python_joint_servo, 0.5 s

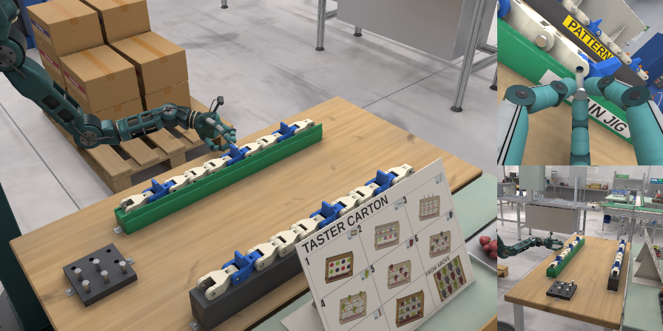R joints 20 21 77 -64 -33 145, 549 -374 60, 1 -100 0, -98 -1 18, 10, tips 0 -13 152, 12 7 153, -12 7 152. Torso joints 588. Base. Camera -152 -1472 921, 46 66 -59, 80 -60 -4
arm.servo_j([0.348, 0.374, 1.350, -1.110, -0.583, 2.537])
arm.gripper.move(0.010)
arm.move_thumb(0.000, -0.013, 0.152)
arm.move_index(0.012, 0.007, 0.153)
arm.move_middle(-0.012, 0.007, 0.152)
torso.move(0.588)
base.move(0.000, 0.000, 0.000)

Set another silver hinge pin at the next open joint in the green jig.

arm.servo_j([0.379, 0.400, 1.252, -1.283, -0.526, 2.678])
arm.gripper.move(0.000)
arm.move_thumb(0.001, -0.004, 0.148)
arm.move_index(-0.001, -0.002, 0.146)
arm.move_middle(-0.002, 0.003, 0.146)
